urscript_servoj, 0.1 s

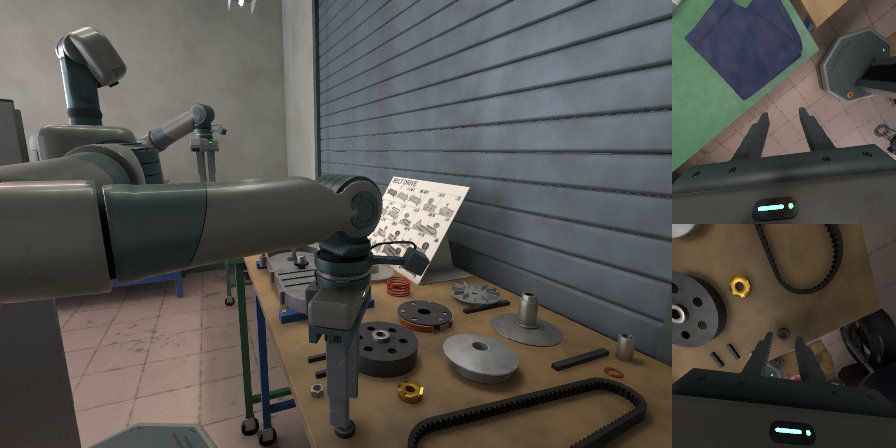R joints 95 125 -95 116 -93 90 -130, 189 -686 867, 0 0 -100, -86 -52 0, 42. L joints 98 63 -68 116 106 -114 4, 487 379 1065, 0 0 -100, -80 -60 0, 56. Torso joints 626. Base. Camera -85 -962 1188, 67 71 -21, 73 -69 -1
servoj([1.6598, 2.1815, -1.6549, 2.0281, -1.6177, 1.5745, -2.2643]) # right
rq_move(172) # right
servoj([1.7042, 1.1061, -1.1832, 2.0279, 1.8554, -1.9931, 0.0624]) # left
rq_move(144) # left
set_torso([0.626])
set_base([0.000, 0.000, 0.0000])

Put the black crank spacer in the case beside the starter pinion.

servoj([1.6596, 2.1776, -1.7090, 2.0234, -1.6409, 1.5257, -2.2624]) # right
set_base([0.000, 0.000, 0.0005])
